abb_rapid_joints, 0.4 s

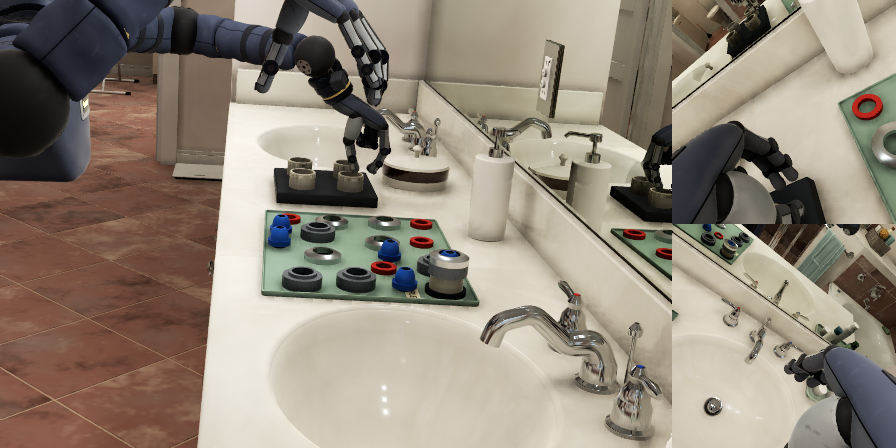R joints 88 88 -42 119 -92 102 -141, 391 -420 335, 0 0 -100, 98 -20 0, 96, tips 15 -12 123, 21 106 124, 4 106 125, -13 107 122, -28 104 102. L joints 82 53 -85 100 55 -66 57, 615 258 83, 0 0 -100, -100 -7 0, 17, tips 15 -31 125, 24 -63 125, 6 -63 125, -10 -40 66, -21 -39 59. Torso joints 710. Base. Camera 202 -1426 497, 21 93 -29, 98 -19 8
T_ROB_R: MoveAbsJ [87.8,87.9,-42.0,119.2,-92.3,102.5,-141.0], vmax, fine, tool0;
T_ROB_R: g_MoveTo 96.0;
T_ROB_R: Set_thumb [15.0,-12.0,123.1];
T_ROB_R: Set_index [21.1,105.6,124.2];
T_ROB_R: Set_middle [4.0,106.3,125.3];
T_ROB_R: Set_ring [-12.5,106.7,121.6];
T_ROB_R: Set_little [-28.1,104.4,102.2];
T_ROB_L: MoveAbsJ [81.8,53.3,-85.4,99.8,54.6,-66.3,57.0], vmax, fine, tool0;
T_ROB_L: g_MoveTo 16.5;
T_ROB_L: Set_thumb [15.0,-31.3,124.8];
T_ROB_L: Set_index [23.6,-63.0,125.3];
T_ROB_L: Set_middle [5.9,-62.6,125.4];
T_ROB_L: Set_ring [-9.8,-40.5,65.7];
T_ROB_L: Set_little [-21.0,-39.0,58.8];
Set_torso [710.1];
Set_base [0.0,0.0,0.0];

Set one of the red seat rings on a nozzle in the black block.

T_ROB_L: g_MoveTo 67.5;
T_ROB_L: Set_thumb [15.2,12.4,122.7];
T_ROB_L: Set_index [15.8,-106.0,123.5];
T_ROB_L: Set_middle [5.6,-44.3,78.2];
T_ROB_L: Set_ring [-9.8,-40.5,65.8];
T_ROB_L: Set_little [-20.7,-39.1,59.0];
Set_base [-0.1,0.0,0.0];
